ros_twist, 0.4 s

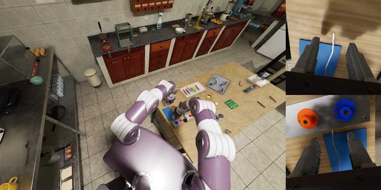R 481 5 852, 0 0 -100, -86 51 0, 48. L 562 139 851, -1 0 -100, 86 -51 -1, 48. Base. Camera 3 44 1715, 47 35 -81, 60 -80 0

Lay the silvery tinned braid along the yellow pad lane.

right_twist: {linear: {x: 0.003, y: -0.004, z: -0.068}, angular: {x: 0.01, y: -0.01, z: 0.00}}
right_gripper: {position: 0.014}
left_twist: {linear: {x: 0.001, y: 0.000, z: -0.074}, angular: {x: -0.01, y: -0.01, z: 0.00}}
left_gripper: {position: 0.014}
cmd_vel: {linear: {x: 0.000, y: 0.000}, angular: {z: 0.000}}
